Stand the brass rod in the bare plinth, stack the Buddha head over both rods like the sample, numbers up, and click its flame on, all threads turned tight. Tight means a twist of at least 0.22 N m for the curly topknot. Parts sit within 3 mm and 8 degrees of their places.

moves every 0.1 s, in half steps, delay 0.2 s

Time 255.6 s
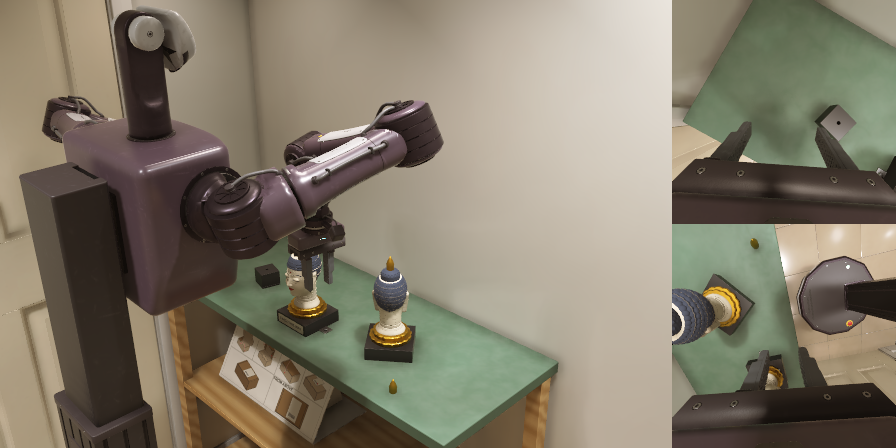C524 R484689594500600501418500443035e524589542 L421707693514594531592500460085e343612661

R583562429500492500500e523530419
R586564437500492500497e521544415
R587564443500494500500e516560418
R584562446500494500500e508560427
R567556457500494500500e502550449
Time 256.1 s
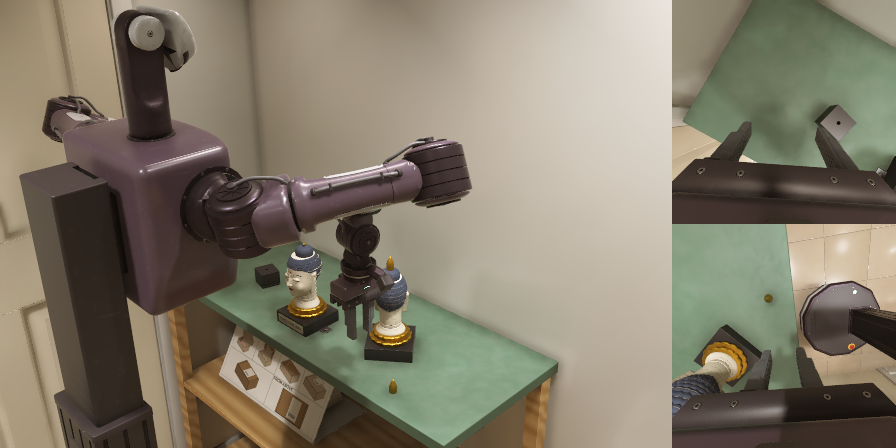C524 R506706574500600500423500437032e532597518 L421707693514594531592500460085e343612661

R545550470e500544466
R524544484500498497500e501534490
R511536494
R501520498
hold
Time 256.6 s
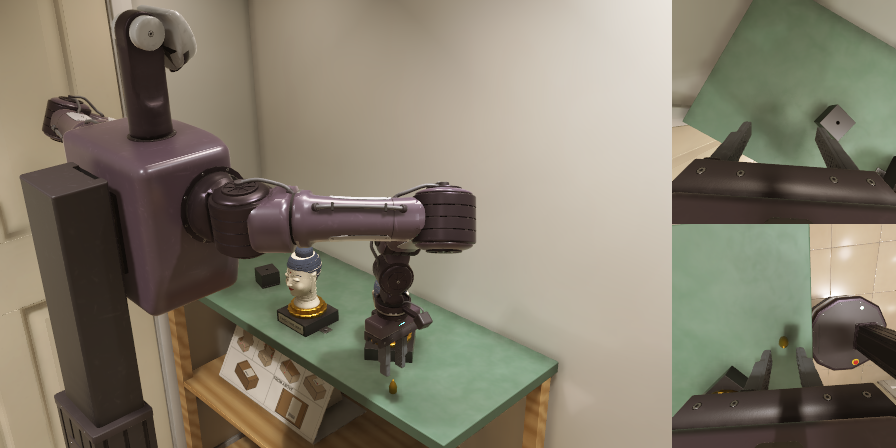C524 R519720566500600500425500434032e533610505 L421707693514594531592500460085e343612661

R498498499
hold
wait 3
R497500500
hold
hold
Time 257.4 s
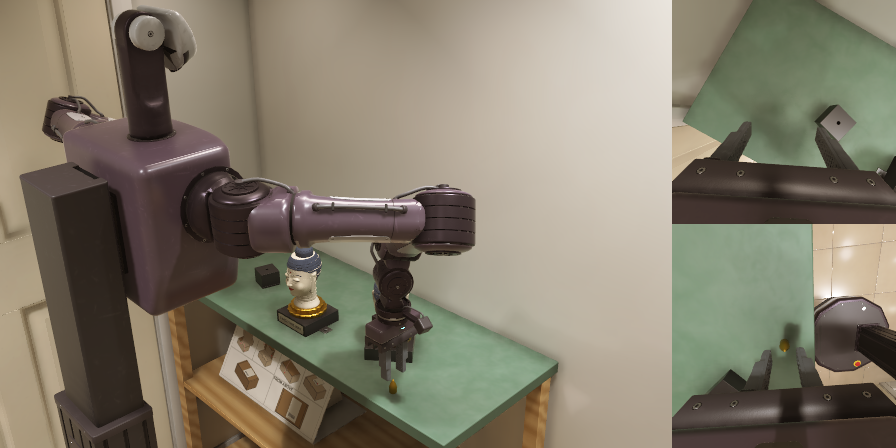C524 R519722566500600500425500434032e533612505 L421707693514594531592500460085e343612661

hold
R500510497
R501522496
R501530496
R500532497
R498528499
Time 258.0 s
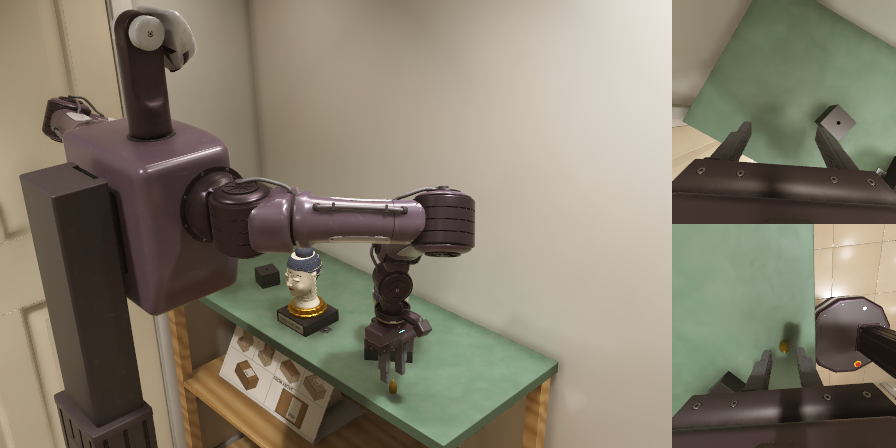C524 R519725566500600500425500434032e533613506 L421707693514594531592500460085e343612661

R500522497
R500514497
hold
hold
R500498497500500500468
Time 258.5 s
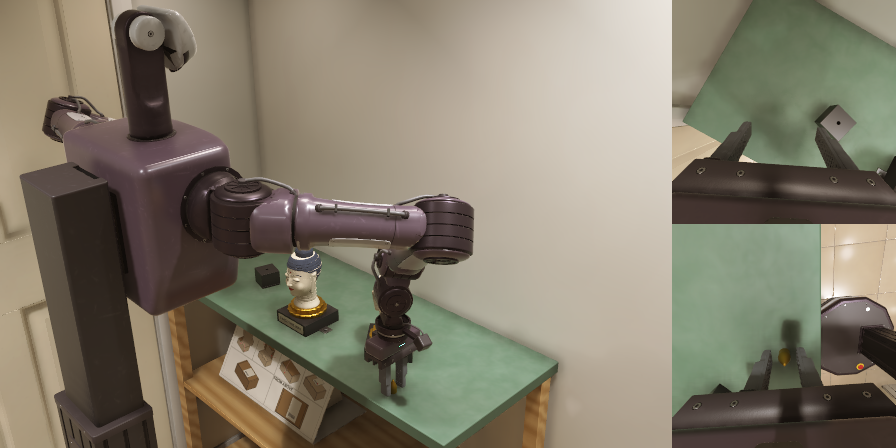C524 R519732566500600500425500434032e533617508 L421707693514594531592500460085e343612661

hold
hold
hold
hold
hold
hold
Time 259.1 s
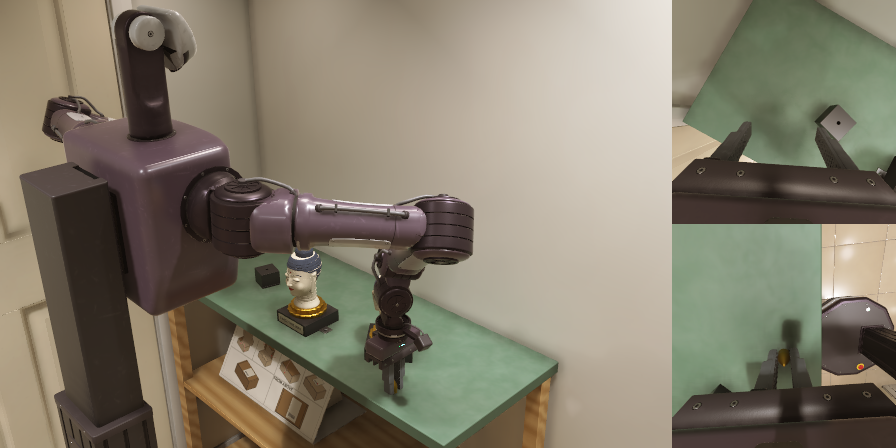C524 R519732566500600500425500434016e533617508 L421707693514594531592500460085e343612661

hold
R497476500
R493448502
R479428518e502466504 Le503500505
R459416535e502462528 Le505500504
R441414552e501464554
R431416564
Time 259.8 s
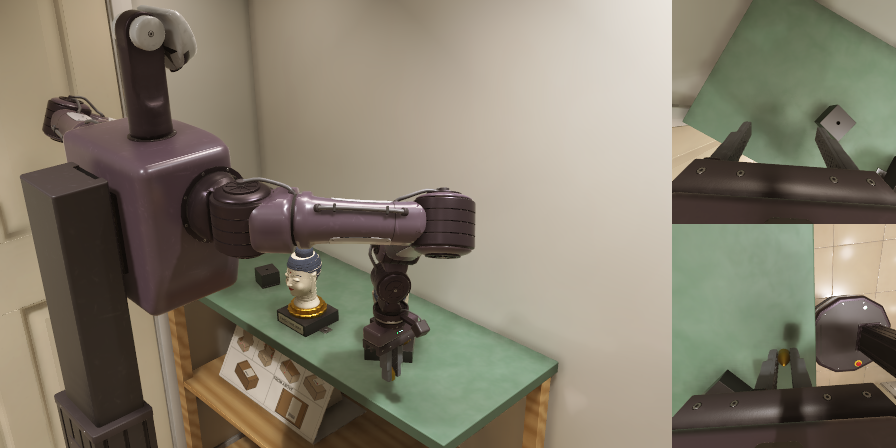C524 R517722568500600500425500434015e533612507 L421707693514594531592500460085e343612661

R427416569
R425416568e486448583
R424418566e473426588
R427418566e462422586
R428420570e455432583
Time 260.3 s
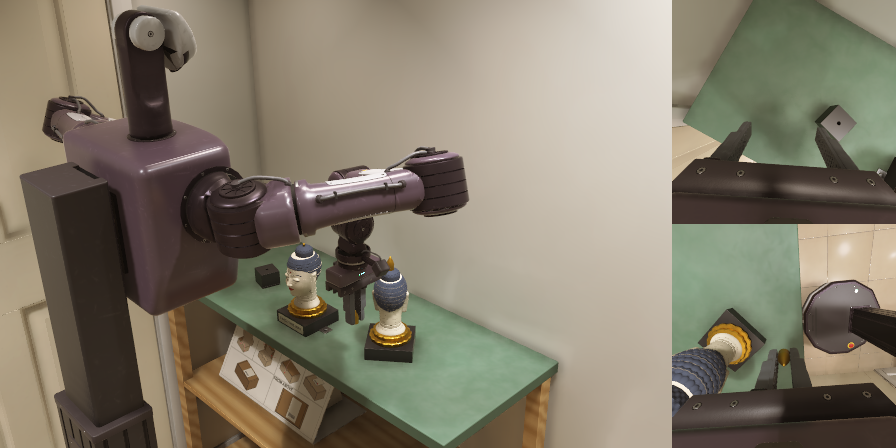C524 R499698585500600500425500434015e531601526 L421707693514594531592500460085e343612661

R430424577e444434579
R438436589e439450579
R449450601e436474582
R467472611502500501500e435494584
R481490613e433506580
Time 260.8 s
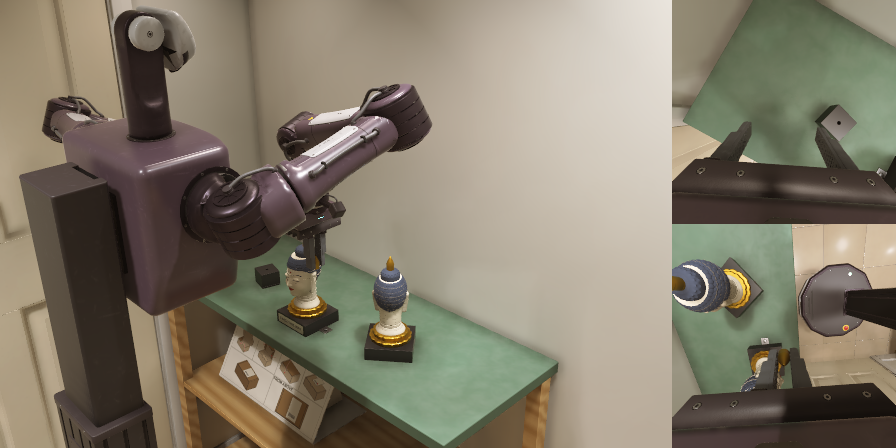C524 R480678607501600499425500434015e518583549 L421707693514594531592500460085e343612661

R491502596
R496510571
R499520541
R501526517
R503518503
